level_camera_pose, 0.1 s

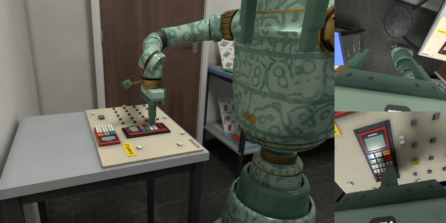R -47 335 868, -1 100 0, -37 0 93, 0. L 153 22 394, 0 100 0, -38 0 93, 110. Base. Camera 372, 1 33 95, 100 -2 0
R488584467499600500463500593000 L538506348500600500462500593110 B500500500

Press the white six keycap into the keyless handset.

R485581468500600500463500593017 L538505348500600500462500593110
